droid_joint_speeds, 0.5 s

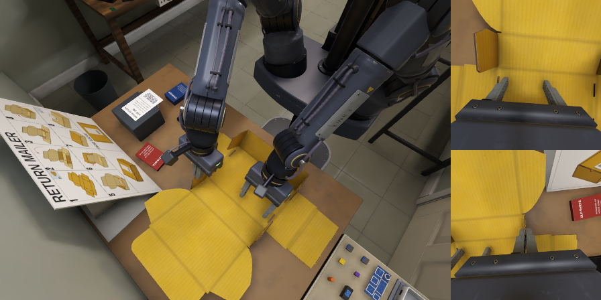R joints -23 52 -6 75 -26 48 34, 603 -51 74, 25 0 -97, -1 -100 0, 2. L joints -32 48 -27 104 -23 12 34, 548 111 18, 43 -1 -90, -2 -100 0, 74. Torso joints 516. Base. Camera 713 164 643, -33 -33 -88, -68 74 -2

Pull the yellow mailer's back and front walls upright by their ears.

[-0.40, -0.18, -0.41, 0.62, -0.35, -0.72, 0.54, 0.96, 0.00, 0.00, 0.00, 0.00, 0.00, 0.00, 0.00, 0.33, 0.000, 0.000, 0.000, 0.000]
